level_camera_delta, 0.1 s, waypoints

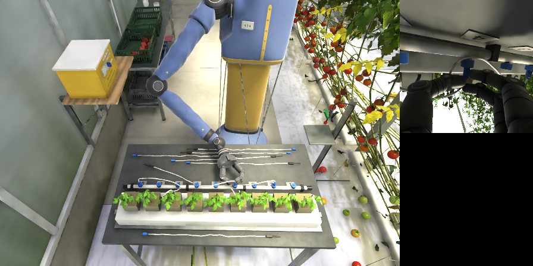R 149 1199 649, 31 12 -94, 95 6 31, 0, tips 0 -12 158, 15 12 160, -15 2 159. Base. Camera 2056, -3 77 64, 100 4 0

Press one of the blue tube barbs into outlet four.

R500502500500500500507t500491501i500507499m500517501 B500501500
